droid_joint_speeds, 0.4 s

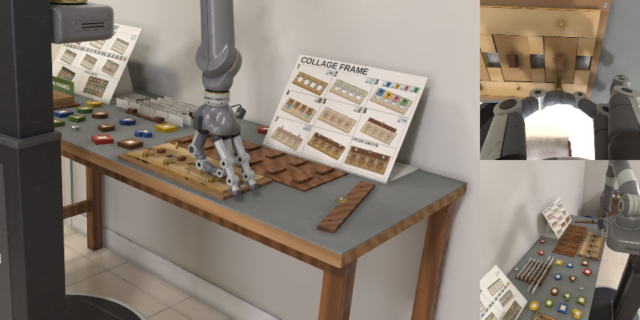R joints 73 54 -2 120 14 7 6, 170 -404 38, 0 0 -100, -13 -99 0, 0, tips 0 -12 157, 30 104 173, 0 6 159, -30 105 172. Torso joints 922. Base. Camera -941 -1240 539, 78 54 -32, 58 -81 6

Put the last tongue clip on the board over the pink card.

[-0.01, -0.08, -0.02, 0.04, -0.01, 0.05, -0.01, 1.00, 0.000, 0.000, 0.000, 0.000, 0.000, 0.000, 0.000, 0.000, 0.000, 0.000, -0.009, 0.003, 0.002, 0.000, 0.000, 0.000]
